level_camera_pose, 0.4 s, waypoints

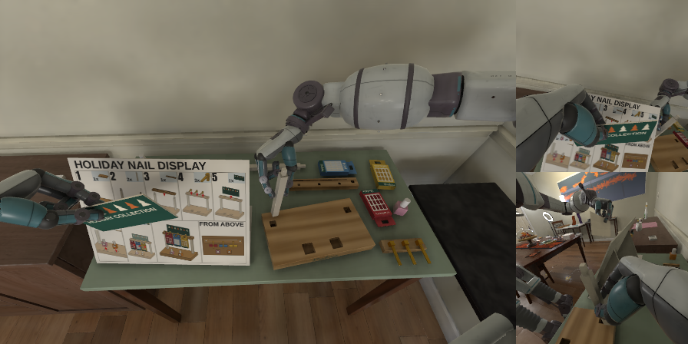R 52 493 355, 10 74 -66, -99 -2 -17, 3, tips 21 42 153, 24 75 154, 9 56 79. L -303 368 220, 72 68 15, 21 -1 -98, 0, tips 22 -51 153, 25 -69 154, 9 -56 79. Base. Camera 1429, 0 76 65, 100 0 0
R513623339510574434401498483003t500500500i500500500m500500500 L424592305572568515521499402000t500500500i500500500m500500500 B500500500

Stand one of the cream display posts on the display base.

R512627333510572431401502487000t501511497i501489497 L424592305572568514521498402000t502490497i502510496m500501501
